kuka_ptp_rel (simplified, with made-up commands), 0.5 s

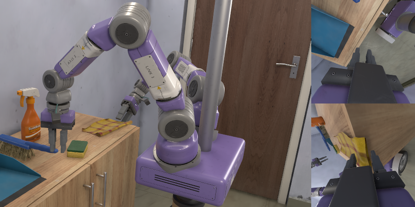R joints 49 62 13 61 17 74 -41, 474 -363 4, 12 77 -62, -10 -61 -78, 46. L joints 22 14 8 120 -31 45 -61, 369 295 144, 0 0 -100, -93 -36 0, 22. Torso joints 203. Camera -289 1208 668, 33 -89 -31, -92 -38 8

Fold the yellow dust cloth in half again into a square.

R: PTP_REL {A1 2.18, A2 2.50, A3 2.79, A4 -3.88, A5 3.57, A6 7.23, A7 -0.30}
L: PTP_REL {A1 -0.04, A2 -0.01, A3 0.00, A4 0.02, A5 -0.03, A6 0.00, A7 0.07}
